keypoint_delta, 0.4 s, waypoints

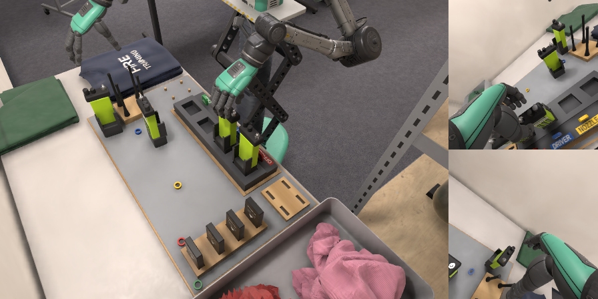R -355 500 732, 0 100 0, -82 0 -57, 96, tips 15 -12 123, 21 106 124, 4 106 125, -13 107 122, -28 104 102. L 10 570 603, 1 100 1, 84 -2 54, 45, tips 15 -17 124, 21 -77 126, 4 -76 125, -13 -77 122, -27 -79 110. Base. Camera 786, 0 79 62, 100 0 0

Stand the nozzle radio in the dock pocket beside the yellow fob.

L387464503503500503494500499t500501500i500498500m500498500r500498500l500497499 B500500500
